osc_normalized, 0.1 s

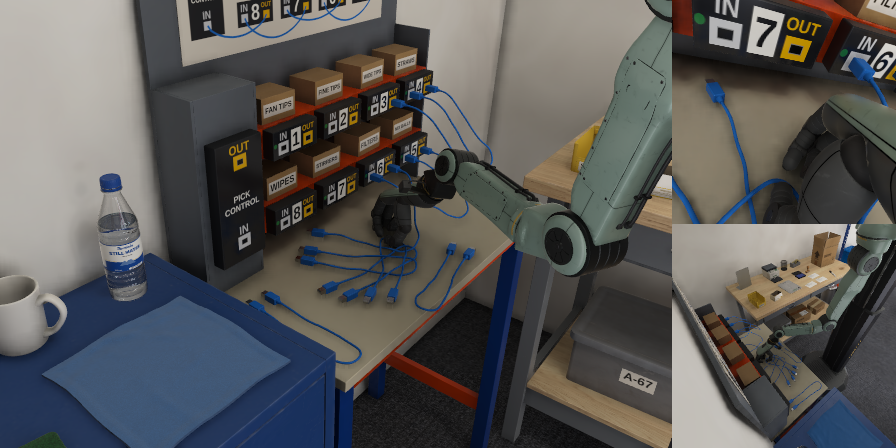R 626 -106 -3, 10 27 -96, 94 -34 0, 7, tips 23 38 128, 24 75 130, 8 52 90, -14 48 80. Base. Camera -176 830 714, 63 -61 -48, -69 -72 2

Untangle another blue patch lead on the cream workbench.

[0.000, 0.000, 0.000, 0.000, 0.000, 0.000, 0.98, 0.006, 0.006, 0.000, 0.006, -0.012, 0.000, 0.000, 0.000, 0.000, 0.000, 0.000, 0.000, 0.000, 0.000, 0.000]
